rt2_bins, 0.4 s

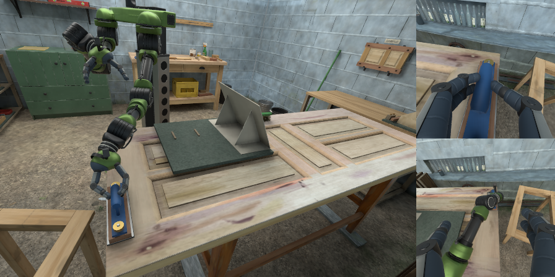R 500 467 1156, 32 75 -57, 92 -39 0, 124, tips 0 -71 146, 12 70 147, -12 70 146. L 701 775 885, 32 78 -54, 92 -40 -3, 18, tips 0 16 142, 12 -17 145, -12 -21 146. Base. Camera 904 1234 1373, -73 -46 -51, -58 81 10

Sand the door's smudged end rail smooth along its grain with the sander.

0 128 128 128 128 128 128 4 128 128 128 128 128 128 128 128 128 74 34 129 128 128 128 250 128 128 128 128 128 128 128 128 128 128 128 128
